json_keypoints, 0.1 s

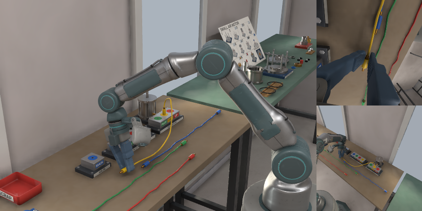R 569 34 883, -26 13 -96, -86 41 29, 11. Camera 169 1268 1664, 21 -90 -39, -97 -23 0
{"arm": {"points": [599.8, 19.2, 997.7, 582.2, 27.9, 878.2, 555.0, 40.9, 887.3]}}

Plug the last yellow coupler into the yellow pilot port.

{"arm": {"points": [593.3, 30.0, 1029.3, 580.1, 10.5, 910.9, 556.0, 20.2, 914.9]}}
